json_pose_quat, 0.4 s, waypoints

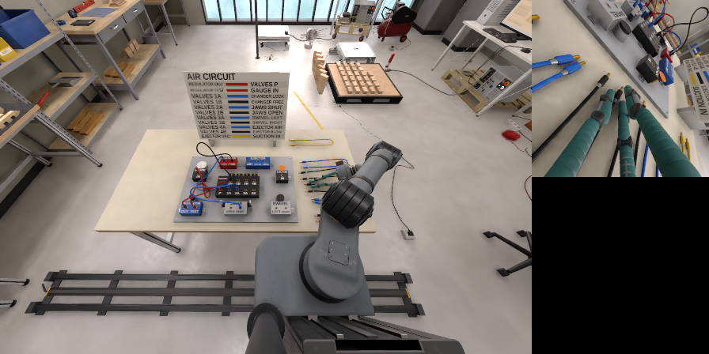R 506 -86 10, -1 87 -50, -1 50 87, 24. Base. Head 0 57. Camera 8 169 841, 54 0 -84, 0 -100 0
{"arm": {"position": [0.506, -0.086, 0.010], "rotation": [0.002, 0.009, -0.865, -0.502], "gripper": 0.024}, "base": [0.000, 0.000, 0.000], "head": [-0.002, 0.998]}

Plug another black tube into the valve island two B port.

{"arm": {"position": [0.507, -0.086, 0.007], "rotation": [0.004, 0.007, -0.866, -0.501], "gripper": 0.000}}
